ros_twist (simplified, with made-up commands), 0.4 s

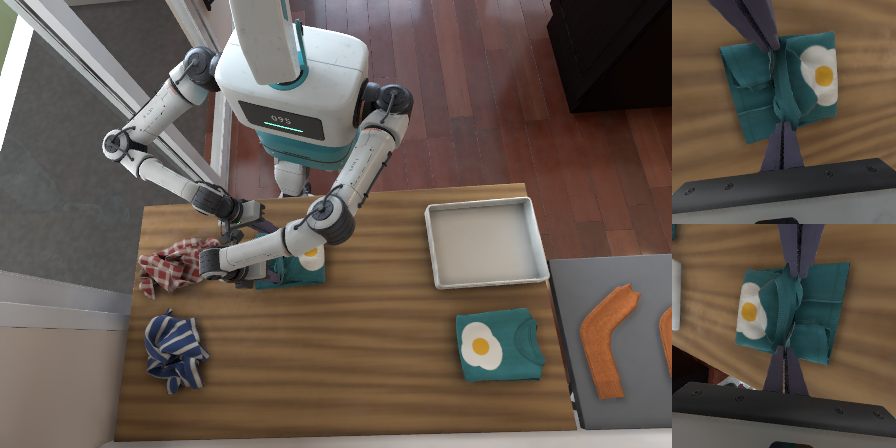R 342 -25 847, -7 45 -89, 33 -83 -45, 4. L 477 23 848, -11 31 -94, -31 89 33, 2. Base. Camera 563 316 1899, -27 -15 -95, -30 95 -7

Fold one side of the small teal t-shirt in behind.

right_twist: {linear: {x: -0.031, y: 0.083, z: 0.088}, angular: {x: -0.11, y: -0.04, z: -0.01}}
right_gripper: {position: 0.000}
left_twist: {linear: {x: -0.027, y: 0.081, z: 0.086}, angular: {x: -0.05, y: 0.03, z: 0.01}}
left_gripper: {position: 0.001}
cmd_vel: {linear: {x: 0.000, y: 0.000}, angular: {z: 0.000}}
